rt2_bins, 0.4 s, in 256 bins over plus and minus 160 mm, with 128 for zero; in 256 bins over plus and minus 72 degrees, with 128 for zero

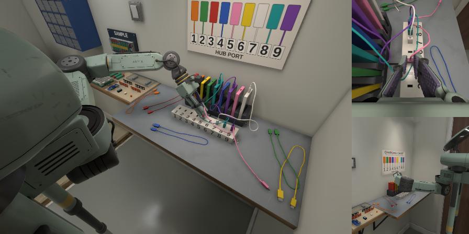R 669 -77 82, 1 -66 -75, -100 -1 0, 15. Base. Camera 168 -330 534, 58 47 -66, 60 -80 -4

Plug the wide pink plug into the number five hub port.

0 128 128 125 128 128 128 238 128 128 128
